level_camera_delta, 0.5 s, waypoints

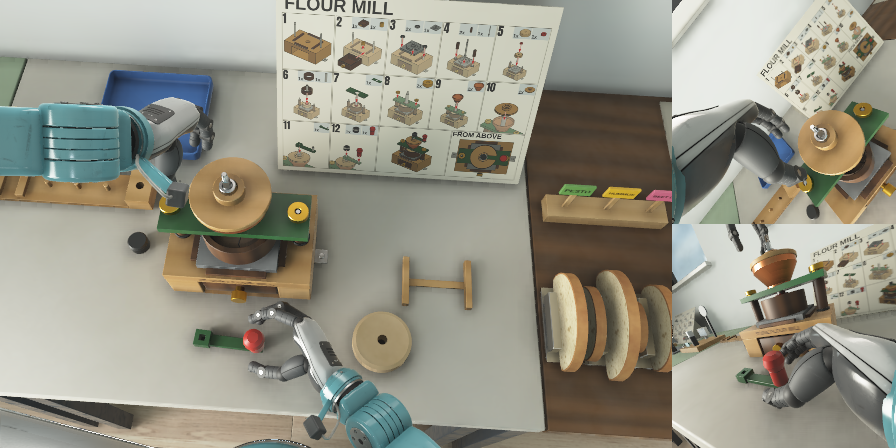R -103 892 212, -88 46 13, 4 -19 98, 54, tips 15 12 124, 24 81 126, 6 81 125. L -177 659 384, 0 100 -1, -31 -1 -95, 60, tips 15 -9 125, 24 -85 126, 6 -85 125. Base. Camera 918, 1 91 42, 100 -2 0

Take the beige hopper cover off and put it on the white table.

R500500500500500500501t500499500i500500500m500500500 L547499485501501500501t500500500i500500500m500499501 B500500500
